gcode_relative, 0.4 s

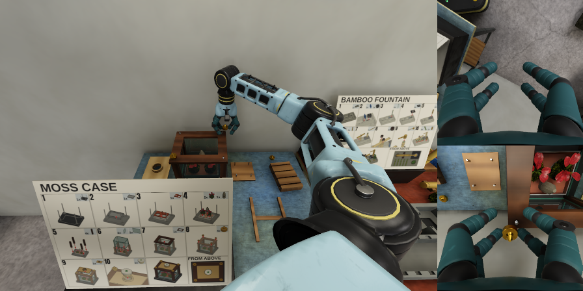R 528 -417 220, 1 0 -100, 61 79 0, 36, tips 18 -26 131, 19 26 131, -19 19 131, -19 -19 131. L 444 393 252, 1 0 -100, 10 100 0, 36, tips 19 26 131, 19 -26 131, -19 -26 131, -19 26 131. Base. Head -39 44. Camera 118 -51 655, 56 -45 -70, -62 -78 0

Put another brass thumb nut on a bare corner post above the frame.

T1 G91 G1 X2.5 Y7.5 Z-4.8 A0.0 B0.1 C-0.5 S35.8
